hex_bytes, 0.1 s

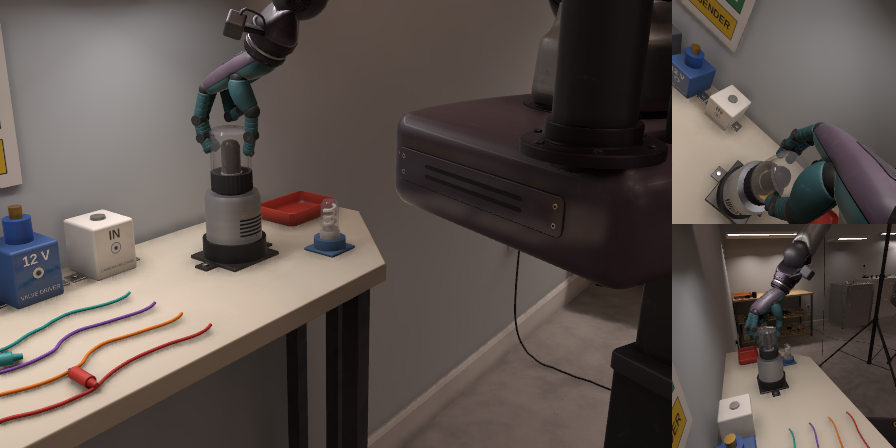R -149 218 1014, 1 100 0, -87 1 50, 47, tips 14 15 124, 25 77 125, 7 79 125, -10 43 56, -22 42 51. Camera 386, 0 31 95, 100 0 0

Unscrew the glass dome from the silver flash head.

7FC7FB7FA7FF8026DAA95800800800800800800800800800800800800800800800
